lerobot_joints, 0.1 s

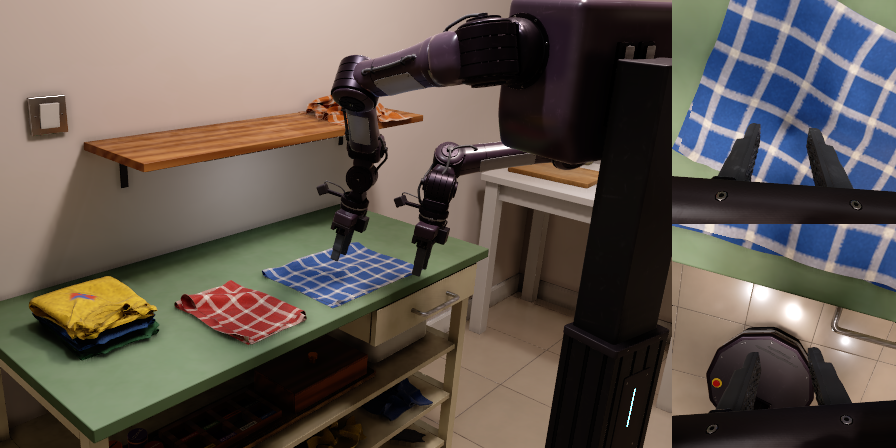R joints 35 11 -70 78 -66 -52 97, 388 46 862, 9 11 -99, 55 -83 -4, 43. L joints 75 13 -123 59 -53 -8 -6, 563 163 860, 16 15 -97, 55 -83 -4, 42. Torso joints 901. Base. Camera -745 1073 1492, 78 -53 -33, -55 -83 4
{"right_j1.pos": 35.3, "right_j2.pos": 11.2, "right_j3.pos": -69.5, "right_j4.pos": 78.2, "right_j5.pos": -65.8, "right_j6.pos": -52.4, "right_j7.pos": 97.4, "right_grip.pos": 39, "left_j1.pos": 75.1, "left_j2.pos": 13.4, "left_j3.pos": -122.6, "left_j4.pos": 58.7, "left_j5.pos": -52.6, "left_j6.pos": -8.3, "left_j7.pos": -5.6, "left_grip.pos": 38, "t1.pos": 900.9, "forward.pos": 0.0, "left.pos": 0.0, "turn_left.pos": 0.0}

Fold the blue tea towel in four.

{"right_j1.pos": 35.2, "right_j2.pos": 11.3, "right_j3.pos": -69.6, "right_j4.pos": 78.4, "right_j5.pos": -65.8, "right_j6.pos": -52.4, "right_j7.pos": 97.4, "right_grip.pos": 39, "left_j1.pos": 75.2, "left_j2.pos": 13.4, "left_j3.pos": -122.6, "left_j4.pos": 58.8, "left_j5.pos": -52.7, "left_j6.pos": -8.4, "left_j7.pos": -5.5, "left_grip.pos": 38, "t1.pos": 900.9, "forward.pos": 41.7, "left.pos": 9.3, "turn_left.pos": -5.3}
